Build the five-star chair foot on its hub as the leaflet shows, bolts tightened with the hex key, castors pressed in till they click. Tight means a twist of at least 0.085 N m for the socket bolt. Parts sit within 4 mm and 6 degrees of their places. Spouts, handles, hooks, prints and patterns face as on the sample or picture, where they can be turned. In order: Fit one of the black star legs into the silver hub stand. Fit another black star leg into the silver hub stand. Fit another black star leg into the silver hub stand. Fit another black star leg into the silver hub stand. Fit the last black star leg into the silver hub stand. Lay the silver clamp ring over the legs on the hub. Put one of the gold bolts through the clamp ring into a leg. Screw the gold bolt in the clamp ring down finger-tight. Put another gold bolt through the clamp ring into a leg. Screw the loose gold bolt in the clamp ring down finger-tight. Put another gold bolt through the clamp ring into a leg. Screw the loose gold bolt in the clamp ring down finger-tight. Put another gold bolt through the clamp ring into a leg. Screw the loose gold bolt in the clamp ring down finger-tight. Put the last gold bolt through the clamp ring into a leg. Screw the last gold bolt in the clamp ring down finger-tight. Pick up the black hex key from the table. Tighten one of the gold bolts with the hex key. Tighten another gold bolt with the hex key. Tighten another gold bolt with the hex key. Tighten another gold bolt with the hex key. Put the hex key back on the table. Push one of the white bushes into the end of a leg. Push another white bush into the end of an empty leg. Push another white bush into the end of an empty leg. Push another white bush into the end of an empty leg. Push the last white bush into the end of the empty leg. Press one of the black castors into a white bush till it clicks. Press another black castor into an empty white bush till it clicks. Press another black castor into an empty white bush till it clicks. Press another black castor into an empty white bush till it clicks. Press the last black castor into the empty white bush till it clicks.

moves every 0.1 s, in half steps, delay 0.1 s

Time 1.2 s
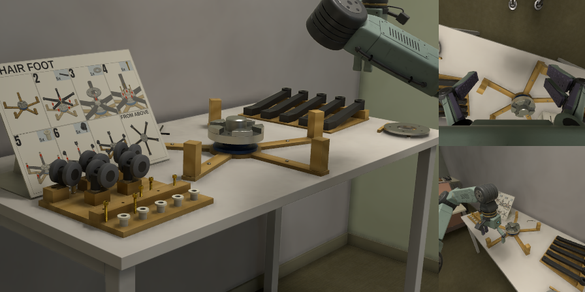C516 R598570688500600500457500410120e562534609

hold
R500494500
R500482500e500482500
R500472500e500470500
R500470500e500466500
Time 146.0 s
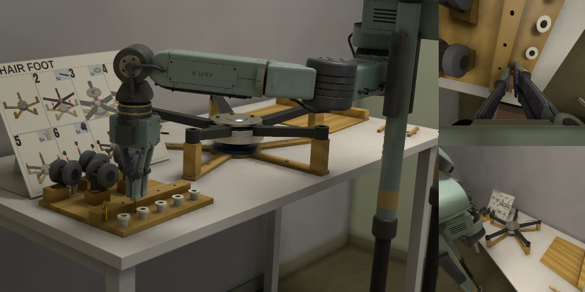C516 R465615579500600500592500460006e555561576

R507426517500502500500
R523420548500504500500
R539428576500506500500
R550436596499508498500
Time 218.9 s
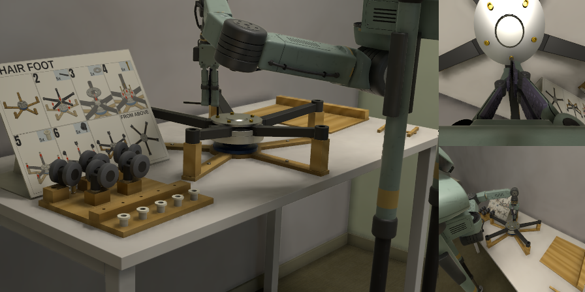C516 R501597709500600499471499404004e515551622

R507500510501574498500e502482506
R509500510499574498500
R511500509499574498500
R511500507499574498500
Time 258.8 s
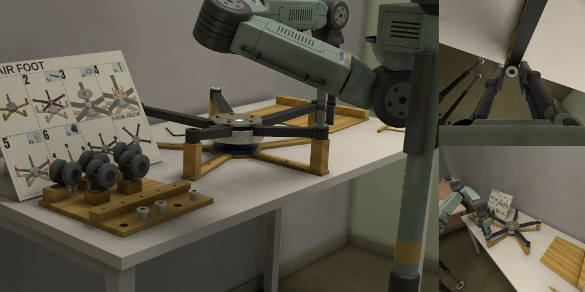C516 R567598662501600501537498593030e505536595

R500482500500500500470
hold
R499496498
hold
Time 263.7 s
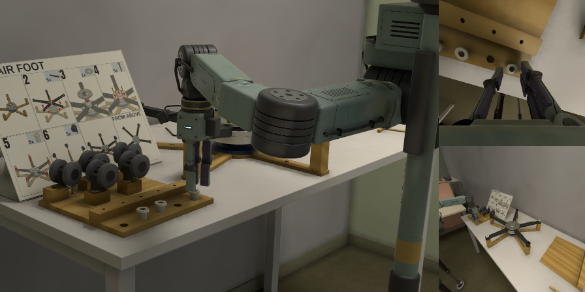C516 R493618602500600500536500593034e529567519

R498510501
R500504500
hold
R500500500498500501466
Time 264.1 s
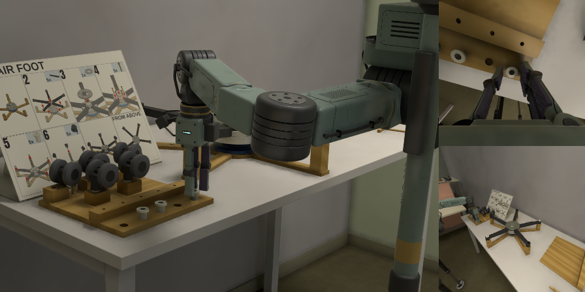C516 R493621602500600500536500593034e529568519

hold
hold
hold
hold
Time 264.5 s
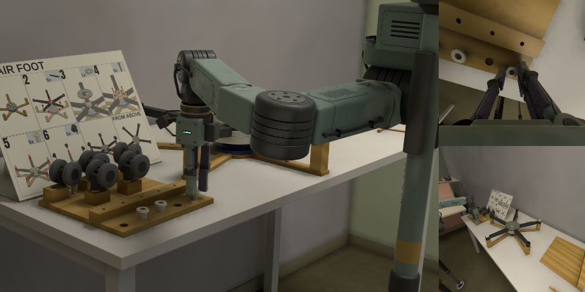C516 R493621602500600499536501593023e529568519

hold
hold
hold
hold
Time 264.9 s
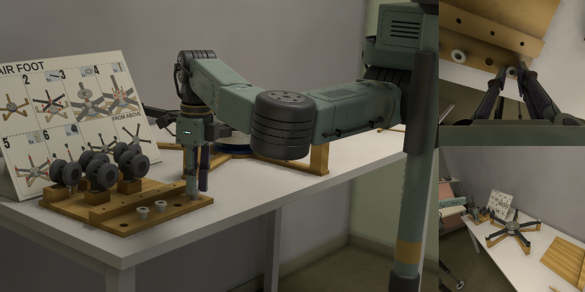C516 R493620602500600500536501593022e529568519

hold
R500486500
R502472501
R511450516
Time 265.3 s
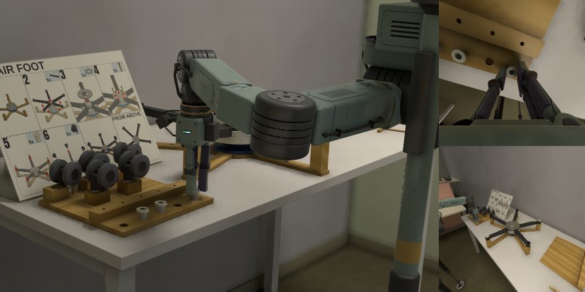C516 R493619602500600500536501593022e529566519

R521438535
R539444568e458472542
R555458592e445472560
R564468608e436468580
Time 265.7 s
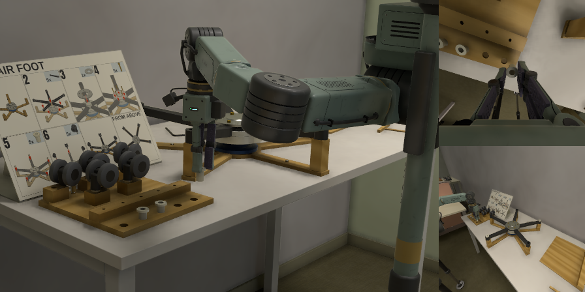C516 R497608609499600500536501593022e524561524

R564470610
R566470610
R564472608
R565474612
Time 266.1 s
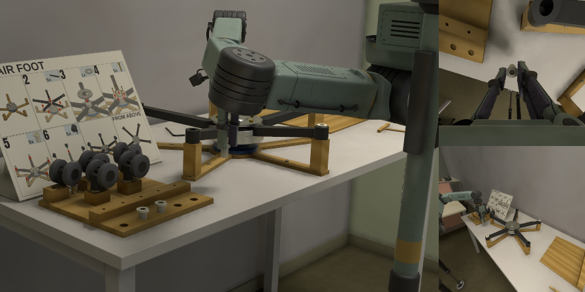C516 R512601634499600499536501593022e509551548

R565476612
R567476611
R566478610e480472623
R567480611e489478631
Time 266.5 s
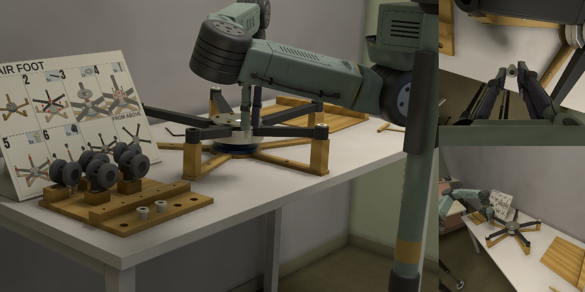C516 R524597654499600499536501593022e504545567

R564482610e499480628
R564482610
R564482610
R565484612
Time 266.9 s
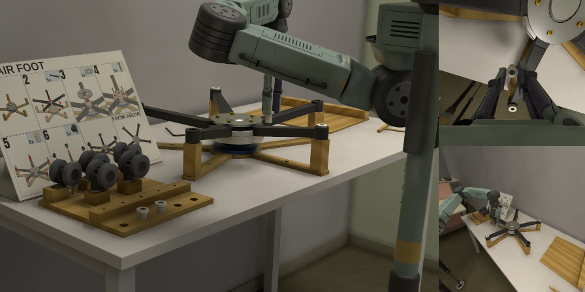C516 R538593677500600499536501593022e503540594

R566486614
R566488614
R565490612
R565490612e561504613
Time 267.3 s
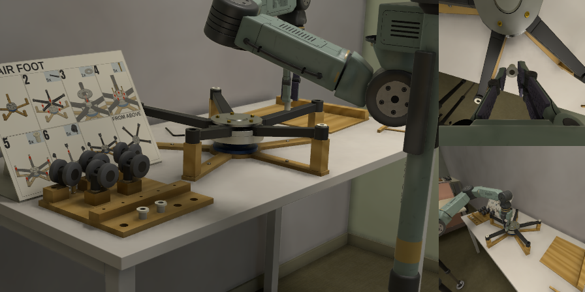C516 R553589703500600499536501593021e514536626

R565492612
R563496613
R559496607
R554498597
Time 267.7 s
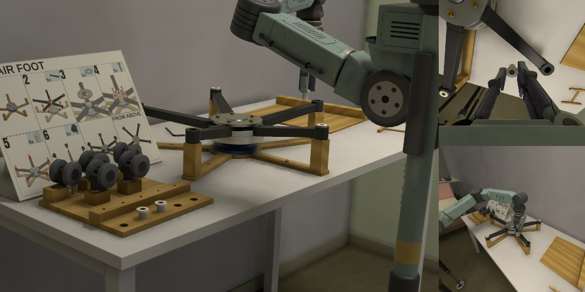C516 R565588723500600498536502593021e526537643

R544502579
R525512549
R509518522
R498516507
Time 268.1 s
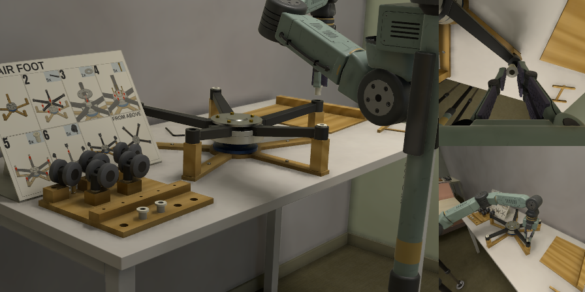C516 R575588739500600499537501593021e540539657

hold
hold
hold
hold
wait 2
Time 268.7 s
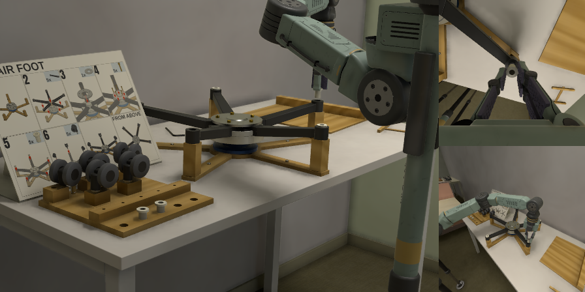C516 R575590740500600500536501593021e540540658

R500504500
R500508500498498499500
R500510500
R500510500
R500512500
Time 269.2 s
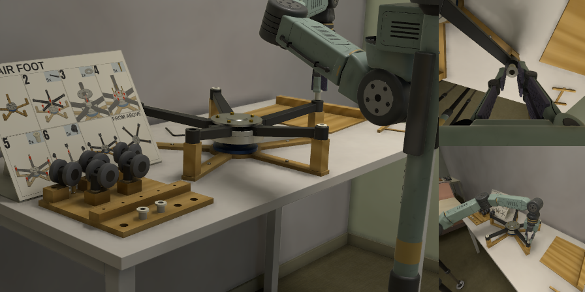C516 R575592740500600498536501593021e540541658

R500516500
R500512500
hold
hold
R498516501
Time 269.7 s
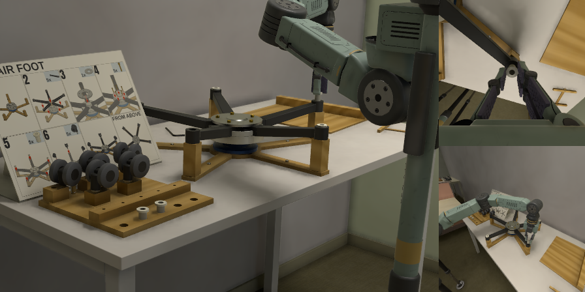C516 R575593740500600499536501593021e540542658

R498524501
R498530501
R498536501
R498540501
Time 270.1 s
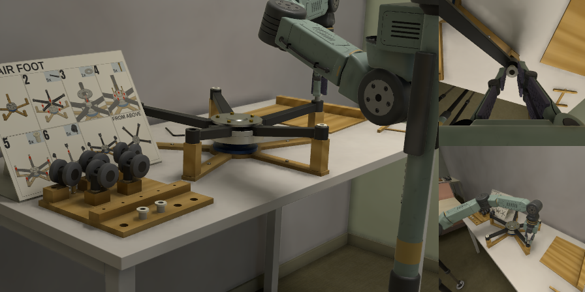C516 R575594740500600499536501593021e540542658

R498542501
R498536501
hold
hold
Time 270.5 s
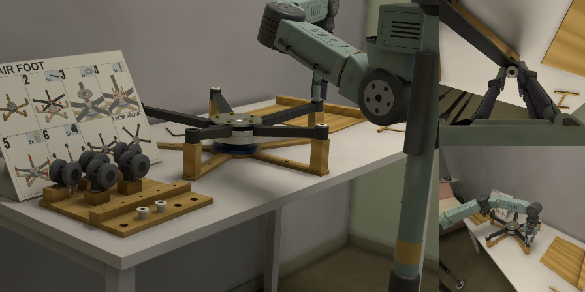C516 R575597740500600499536501593021e539544658

hold
R498512501
R498502501498500501510
R498502501500500500508
R500500500
hold
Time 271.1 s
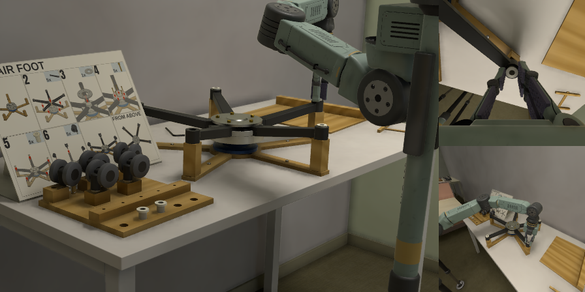C516 R575598740500600499536501593029e539544658

R500498500
R500490500
R500484500500500500470
R500486500
